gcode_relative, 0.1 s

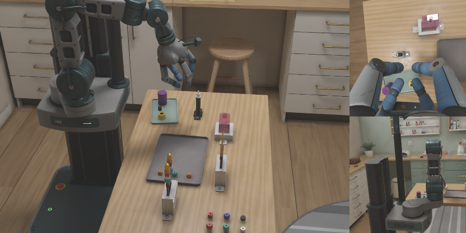R 144 443 974, -13 30 -95, 61 -73 -31, 30, tips 0 -25 158, 25 0 158, 0 25 158, -25 0 158. Base. Camera 1625 594 1791, -83 -10 -54, -11 99 -2

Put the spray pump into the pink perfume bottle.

G91 G1 X-9.4 Y9.6 Z-6.7 A-2.7 B-1.4 C2.4 S30.2
